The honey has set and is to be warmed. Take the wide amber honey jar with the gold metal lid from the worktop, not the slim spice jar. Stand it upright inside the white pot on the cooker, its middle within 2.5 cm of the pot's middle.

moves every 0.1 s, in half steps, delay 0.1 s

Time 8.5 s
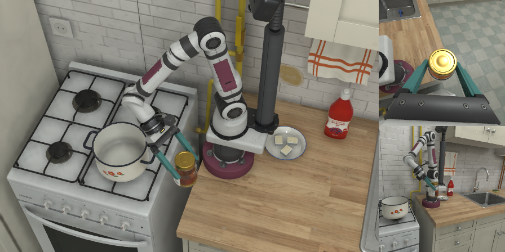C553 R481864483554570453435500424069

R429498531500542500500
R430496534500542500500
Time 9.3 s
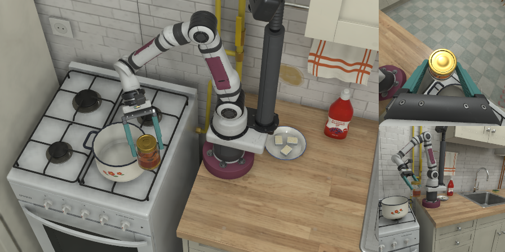C553 R453863498519571432404500473069

R436500553500540500500
R437502555500542500500
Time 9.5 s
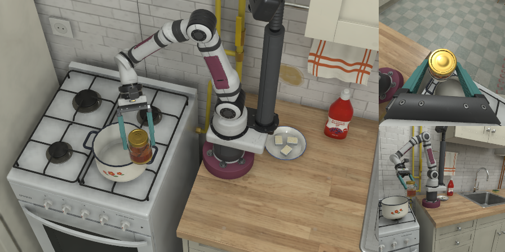C553 R446863503509571430401500487069

R439502556500542500500
R441504556500540500500
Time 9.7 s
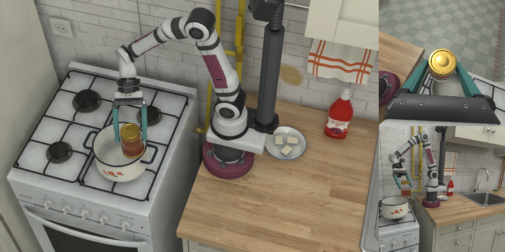C553 R440863509499571429400500502069

R446506556502536501500
R452508549502532501500
